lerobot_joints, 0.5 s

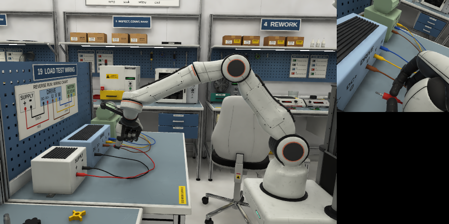R joints 7 31 85 -64 63 98, 746 -214 71, 29 -2 -96, -3 -100 1, 0, tips 25 53 154, 27 78 156, 9 64 89, -14 61 79, -31 59 72. Torso joints 444. Base. Camera 492 923 467, 2 -98 -19, -100 -2 2
{"j1.pos": 7.1, "j2.pos": 30.6, "j3.pos": 85.3, "j4.pos": -63.6, "j5.pos": 63.3, "j6.pos": 98.2, "grip.pos": 0, "thumb_x.pos": 25.3, "thumb_y.pos": 53.0, "thumb_z.pos": 154.0, "index_x.pos": 27.4, "index_y.pos": 78.1, "index_z.pos": 156.2, "middle_x.pos": 9.3, "middle_y.pos": 64.4, "middle_z.pos": 89.2, "ring_x.pos": -14.1, "ring_y.pos": 60.8, "ring_z.pos": 79.3, "little_x.pos": -31.4, "little_y.pos": 59.3, "little_z.pos": 72.1, "t1.pos": 443.9, "forward.pos": 0.0, "left.pos": 0.0, "turn_left.pos": 0.0}

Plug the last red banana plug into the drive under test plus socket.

{"j1.pos": 7.0, "j2.pos": 34.9, "j3.pos": 82.0, "j4.pos": -63.6, "j5.pos": 61.0, "j6.pos": 99.3, "grip.pos": 0, "thumb_x.pos": 28.8, "thumb_y.pos": 71.5, "thumb_z.pos": 143.4, "index_x.pos": 29.7, "index_y.pos": 61.4, "index_z.pos": 146.5, "middle_x.pos": 9.3, "middle_y.pos": 64.4, "middle_z.pos": 87.7, "ring_x.pos": -14.6, "ring_y.pos": 61.5, "ring_z.pos": 78.1, "little_x.pos": -30.3, "little_y.pos": 59.4, "little_z.pos": 72.4, "t1.pos": 443.9, "forward.pos": -0.1, "left.pos": 0.0, "turn_left.pos": 0.0}
